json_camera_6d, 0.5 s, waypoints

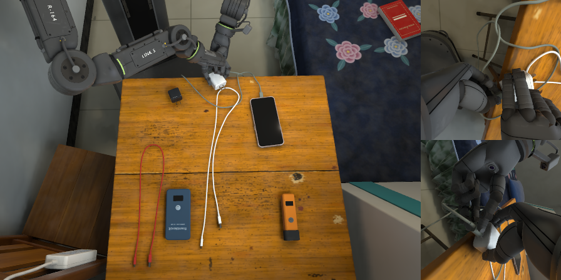R 21 -199 1006, 17 70 70, 93 -34 12, 34, tips 2 13 103, 19 58 105, 7 61 105, -9 36 47, -19 35 42. L 0 -230 1019, -55 82 -16, -15 -29 -95, 0, tips 15 -32 104, 21 -46 106, 5 -43 105, -8 -36 47, -18 -35 42. Base. Camera 1551, 0 -34 -94
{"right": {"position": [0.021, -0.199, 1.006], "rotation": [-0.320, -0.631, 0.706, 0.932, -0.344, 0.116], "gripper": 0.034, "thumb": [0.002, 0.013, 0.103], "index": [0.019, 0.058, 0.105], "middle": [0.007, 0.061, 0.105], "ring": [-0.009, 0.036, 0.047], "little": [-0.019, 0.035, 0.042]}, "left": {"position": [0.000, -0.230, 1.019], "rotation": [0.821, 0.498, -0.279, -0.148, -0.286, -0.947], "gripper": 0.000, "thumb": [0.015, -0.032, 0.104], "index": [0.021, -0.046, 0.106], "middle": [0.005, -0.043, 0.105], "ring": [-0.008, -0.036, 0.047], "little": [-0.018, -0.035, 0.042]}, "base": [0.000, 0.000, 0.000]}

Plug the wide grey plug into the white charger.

{"right": {"position": [0.018, -0.205, 1.010], "rotation": [-0.322, -0.630, 0.706, 0.932, -0.341, 0.121], "gripper": 0.020, "thumb": [0.020, 0.057, 0.085], "index": [0.018, 0.039, 0.098], "middle": [0.004, 0.039, 0.095], "ring": [-0.008, 0.036, 0.046], "little": [-0.018, 0.035, 0.042]}, "left": {"position": [0.002, -0.225, 1.016], "rotation": [0.823, 0.495, -0.281, -0.149, -0.289, -0.946], "gripper": 0.000, "thumb": [0.020, -0.073, 0.076], "index": [0.015, -0.023, 0.093], "middle": [0.003, -0.023, 0.091], "ring": [-0.009, -0.036, 0.047], "little": [-0.018, -0.034, 0.043]}, "base": [0.000, 0.000, 0.000]}
